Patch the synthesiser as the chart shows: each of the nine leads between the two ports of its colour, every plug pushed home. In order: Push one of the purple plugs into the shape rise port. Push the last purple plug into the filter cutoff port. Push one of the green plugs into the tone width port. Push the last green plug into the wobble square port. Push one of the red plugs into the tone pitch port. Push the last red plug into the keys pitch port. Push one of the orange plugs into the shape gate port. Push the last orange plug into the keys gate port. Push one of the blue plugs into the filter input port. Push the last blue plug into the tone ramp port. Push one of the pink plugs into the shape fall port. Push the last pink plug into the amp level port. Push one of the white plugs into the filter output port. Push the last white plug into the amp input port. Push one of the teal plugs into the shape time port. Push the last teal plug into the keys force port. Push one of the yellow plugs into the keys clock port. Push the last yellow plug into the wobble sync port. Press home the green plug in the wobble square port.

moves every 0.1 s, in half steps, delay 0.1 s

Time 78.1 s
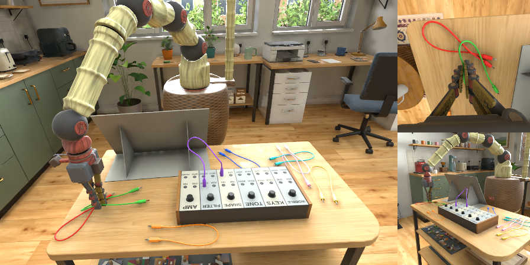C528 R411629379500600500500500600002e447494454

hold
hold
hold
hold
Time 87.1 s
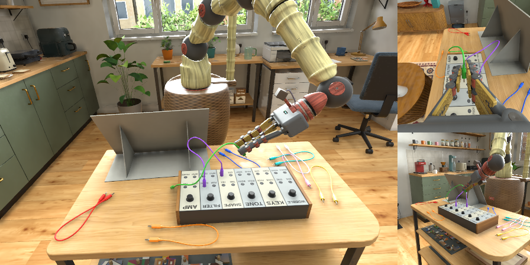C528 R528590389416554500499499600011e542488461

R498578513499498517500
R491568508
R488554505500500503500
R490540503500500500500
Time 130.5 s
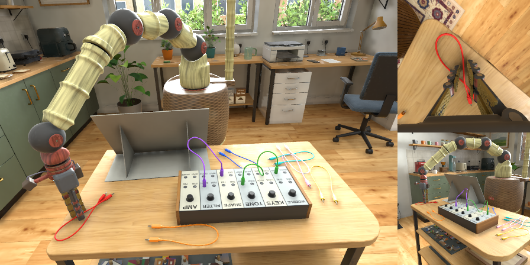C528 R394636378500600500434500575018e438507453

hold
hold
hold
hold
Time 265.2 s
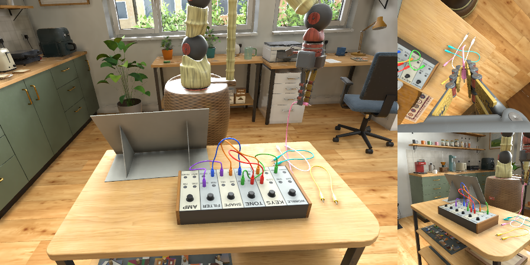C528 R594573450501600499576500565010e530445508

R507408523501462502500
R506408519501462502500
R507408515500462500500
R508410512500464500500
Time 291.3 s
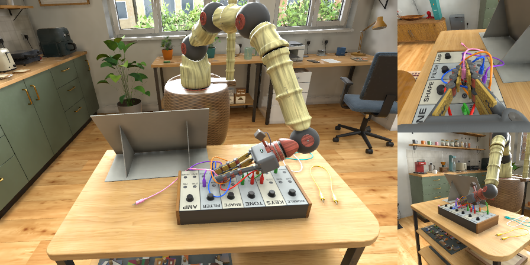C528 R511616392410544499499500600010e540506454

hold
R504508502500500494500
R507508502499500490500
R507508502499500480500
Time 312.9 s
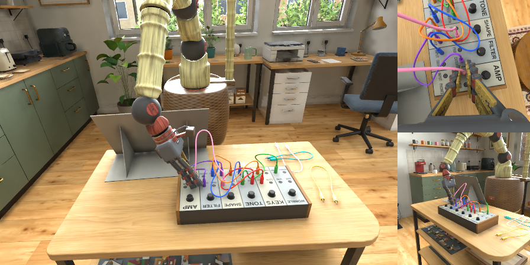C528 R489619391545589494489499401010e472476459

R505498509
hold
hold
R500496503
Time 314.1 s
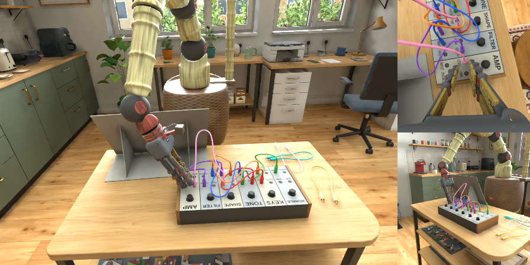C528 R482618392546589495489500401026e468475461

R497480503
R488460505
R481430506
R480412507501496502500
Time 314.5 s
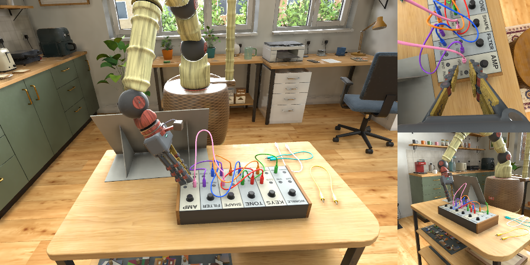C528 R480613393546589495489500401026e468473462

R488394508500490503500
R502388512501484502500
R516384513501478502500
R524386513501470502500
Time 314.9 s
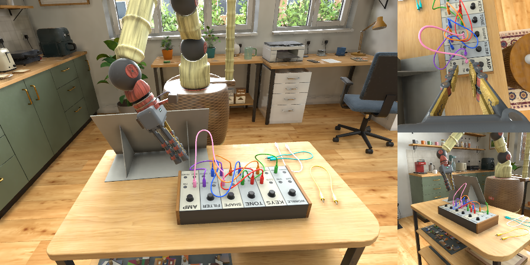C528 R478591394545589498496499400026e470461471

R538394523501456504500
R553408531501440504500
R568438540500426506500
R576470546498416507500
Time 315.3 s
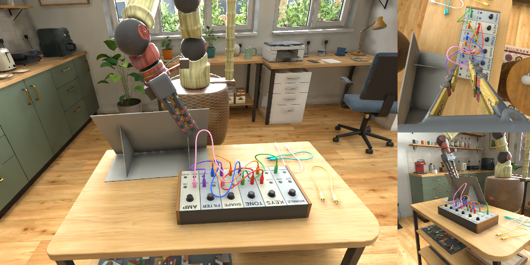C528 R487571399540591512531499405026e477452478

R578488549498412507500
R577494550497412505500
R575500552495412504500
R575504552494412502500
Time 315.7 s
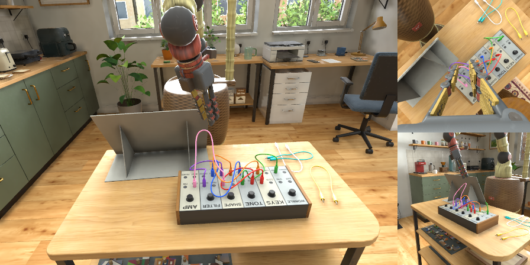C528 R503569409521593529581500441026e489450479

R572510552494412502500
R571518550493414501500
R571526550492414499500
R570532548492414496500
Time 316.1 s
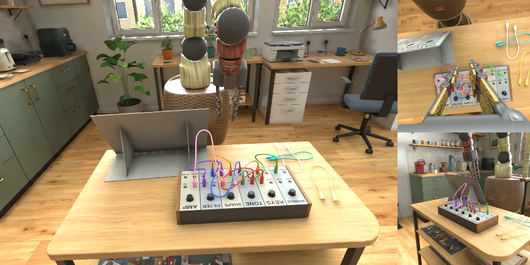C528 R519573419499595531600501501026e502448483

R568536550493414495500
R570538548493414495500
R570536548493414495500
R570536548494414492500
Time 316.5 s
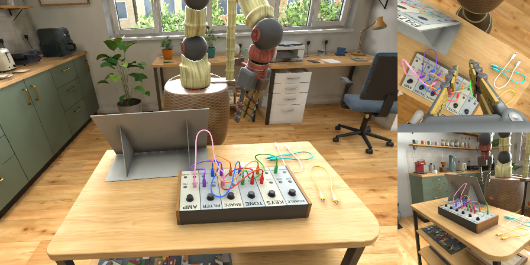C528 R533580428485597522584501554026e513447490

R568536547497414490500
R568536547497414490500
R569536544498414488500
R570538546501414489500
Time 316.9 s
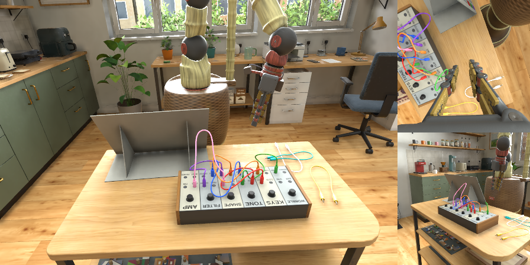C528 R550589439481598505527500596026e521447497

R571536544501414489500
R570538546502414490500
R571536544504414489500
R571538544507416489500
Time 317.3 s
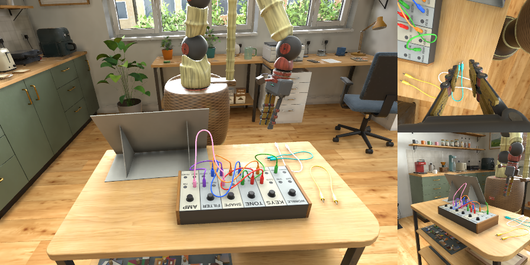C528 R566598448487599496465499594026e528448501

R573538543507416489500
R574538545508414491500
R574536545509414492500
R574538545510414494500
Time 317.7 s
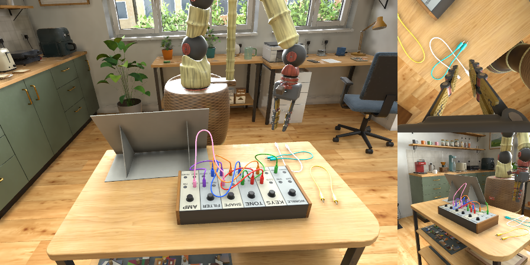C528 R582607458495600495416499554026e537452502

R572542542510420494500
R562548536509430495500
R539546522505456496500
R515538511503480497500
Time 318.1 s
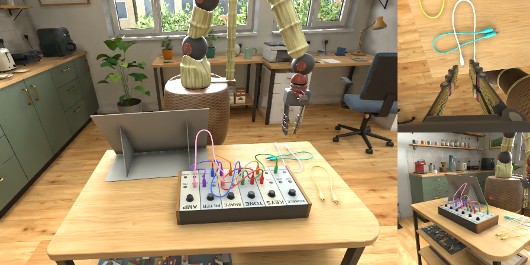C528 R596617466498600499400498502026e548459502

R500520503
hold
R498496501
hold
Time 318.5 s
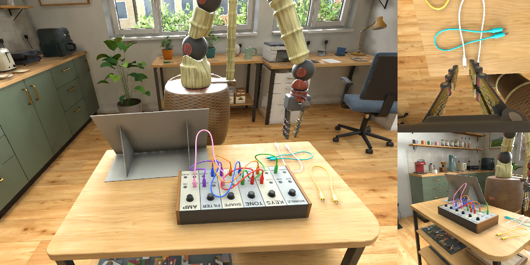C528 R597621466499600500400499498026e551463500

hold
hold
R496496501
R494496500
hold
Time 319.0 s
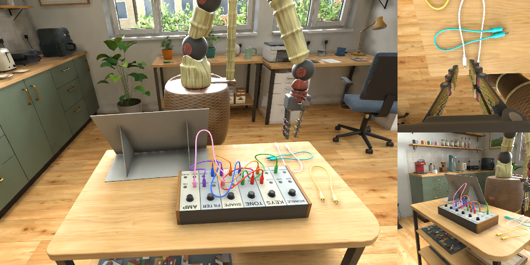C528 R597621466499600500400499498026e551463500

hold
hold
R497508500
R498520494
R497536490
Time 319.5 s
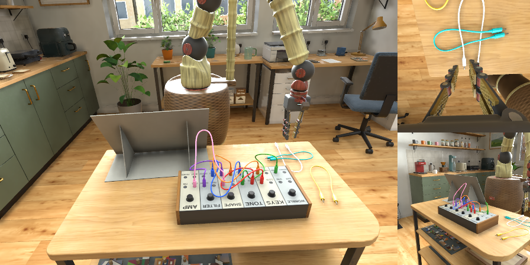C528 R596622466499600500400499498026e551464500

R497544487500502500500
R495548491
R498542494
R497534500499500498500
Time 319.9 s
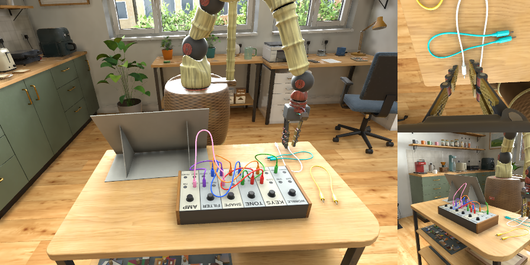C528 R596632463499600501400499499026e555471495

R498524501
R498510501
hold
hold
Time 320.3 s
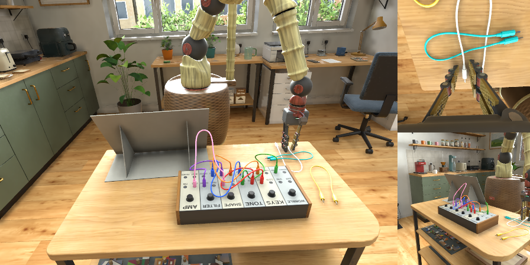C528 R596636463500600500400500499026e557474493

R496504498500500500490
R496502495500500500490
R496502495500500500490
hold
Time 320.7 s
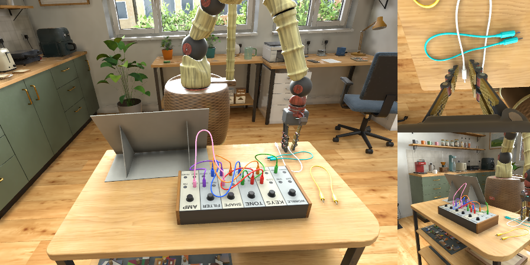C528 R596636463500600500400500499026e557474493

hold
R496502501498500501483
hold
hold
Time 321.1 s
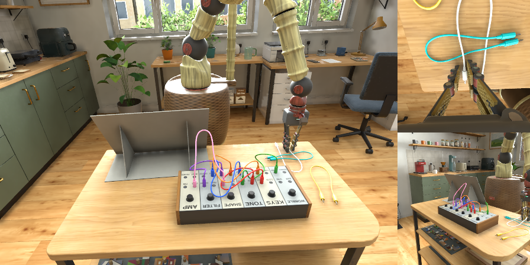C528 R597636462500600500400500499017e557474493

hold
R495500504
hold
hold
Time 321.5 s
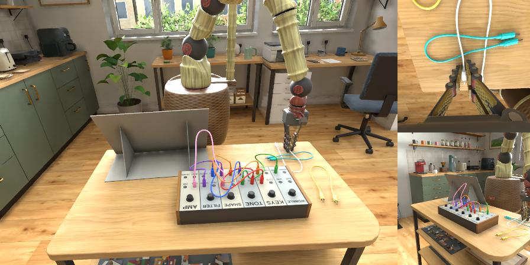C528 R596636462500600500400500499010e557474493

R497500503501500502504
hold
hold
hold
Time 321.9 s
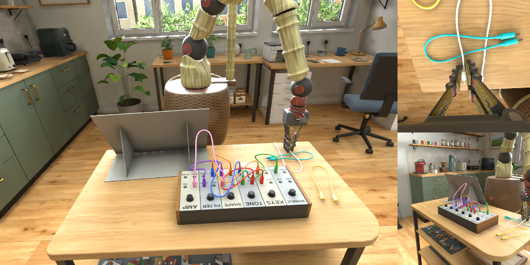C528 R596636462499600500400499499010e557475493

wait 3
R497488500
R496474495500502500500
R497452487499504498500
R494438481500506500500
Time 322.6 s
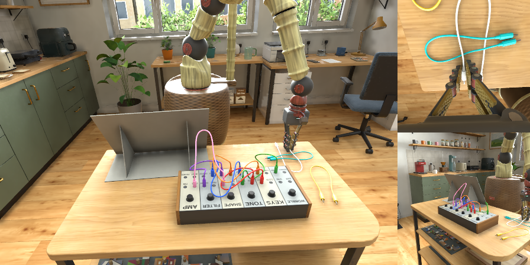C528 R596635462499600500400499499010e556473493

R495426470500512500500
R495420463500520500500
R497418456500528500500
R498420452501532502500
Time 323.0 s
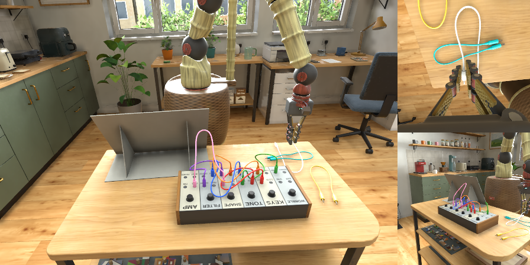C528 R595620455500600500400500508010e549465494

R499424449500536503500
R497426447498540501500
R499428449498544501500
R499430449500546500500
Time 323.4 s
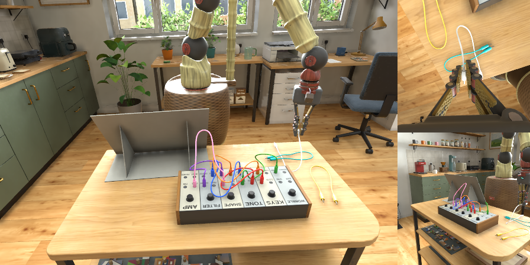C528 R595605444500600500406500534010e543458494

R501428449500548500500
R500428453498548501500
R499424459498550501500
R499422464498550501500
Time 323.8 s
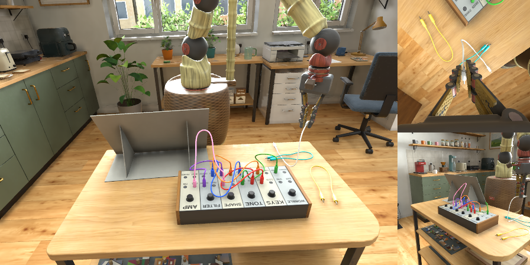C528 R595590433500600500423500564010e539455493

R500418466500550500500
R498418470500550500500
R501416473498552501500
R502416477498552501500
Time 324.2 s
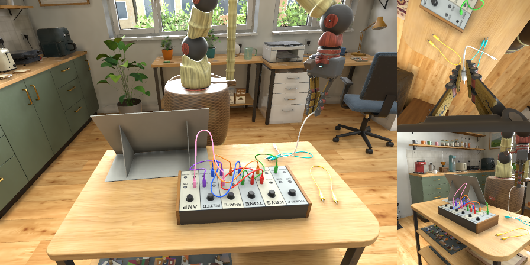C528 R596574426500600500452500588010e535451494

R502414480500552500500
R501414483500550500500
R501412486501550502500
R505414488498550501500
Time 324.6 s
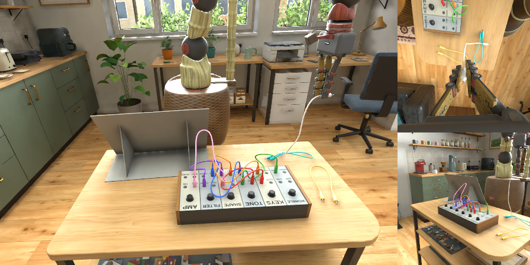C528 R596556421500600500488500599010e532447496

R507422489498546501500
R506432492500540500500
R503448495500530500500
R500464497500520500500
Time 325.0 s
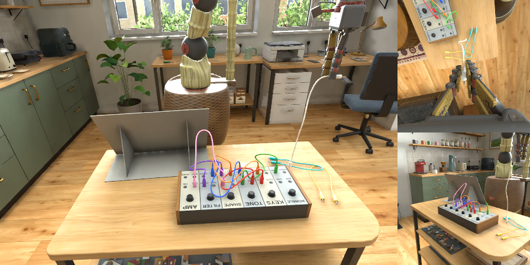C528 R598540419500600500521500598010e531445497

R498480501
R498490501
R498496501500500500500
hold
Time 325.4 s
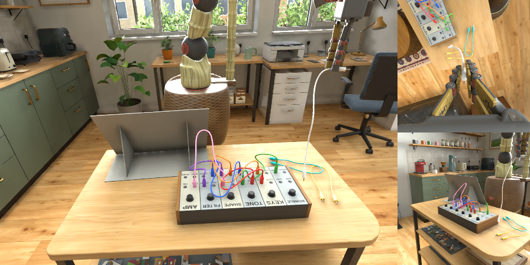C528 R598536418500600500530500595010e531445497

hold
hold
hold
hold
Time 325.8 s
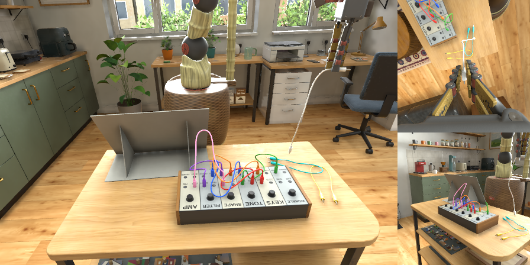C528 R598536418499600500530500595010e531445497

hold
hold
hold
hold
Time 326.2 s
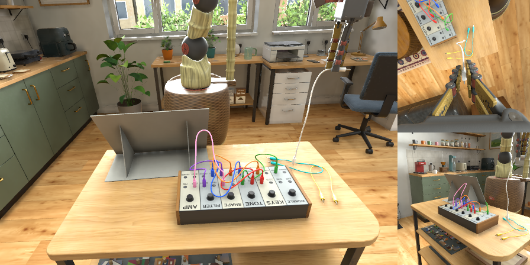C528 R598536418499600500530500595010e531445497

hold
hold
hold
hold
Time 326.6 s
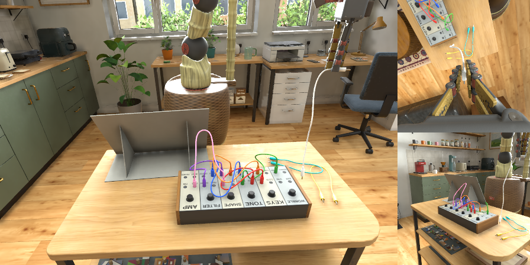C528 R598536418499600500530500595010e531445497

hold
hold
hold
hold
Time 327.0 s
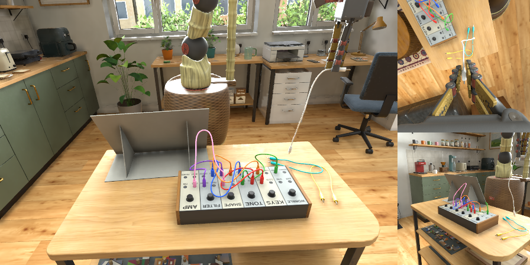C528 R598536418499600500530500595010e531445497

hold
hold
hold
hold
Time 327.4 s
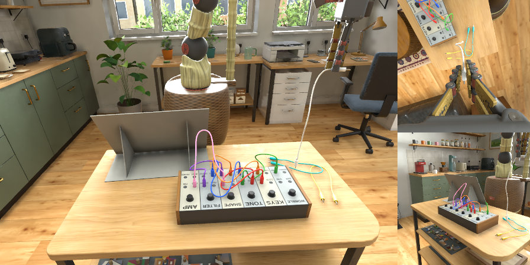C528 R598536418499600500530500595010e531445497

hold
hold
hold
hold
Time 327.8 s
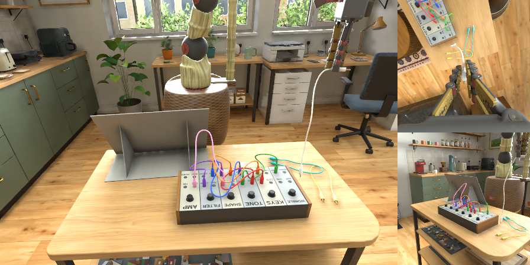C528 R598536418499600500530500595010e531445497

hold
hold
hold
hold
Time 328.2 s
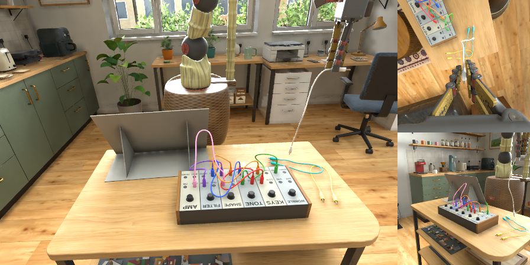C528 R598536418499600500530500595010e531445497

hold
hold
hold
hold
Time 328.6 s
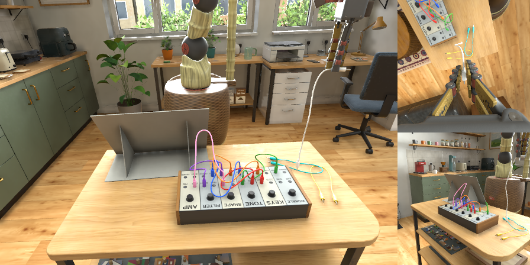C528 R598536418499600500530500595010e531445497

hold
hold
hold
hold
